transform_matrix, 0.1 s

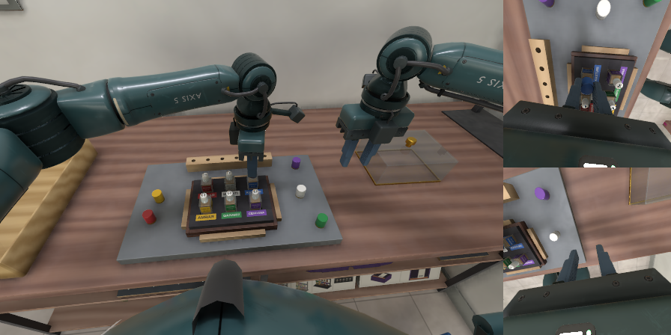R 425 -261 157, 0 0 -100, 0 -100 0, 34. L 463 -47 117, 1 0 -100, -99 17 -1, 21. Base. Camera 109 -8 476, 70 -7 -71, -10 -99 0
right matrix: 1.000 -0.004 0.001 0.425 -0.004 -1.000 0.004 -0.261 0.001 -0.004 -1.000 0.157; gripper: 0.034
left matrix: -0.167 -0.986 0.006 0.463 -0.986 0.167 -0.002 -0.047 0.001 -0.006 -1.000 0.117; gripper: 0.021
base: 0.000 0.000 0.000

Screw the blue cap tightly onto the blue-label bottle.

right matrix: 1.000 -0.005 -0.001 0.425 -0.005 -1.000 0.002 -0.261 -0.001 -0.002 -1.000 0.157
left matrix: -0.603 -0.797 0.004 0.462 -0.797 0.603 -0.002 -0.047 -0.001 -0.005 -1.000 0.115; gripper: 0.000
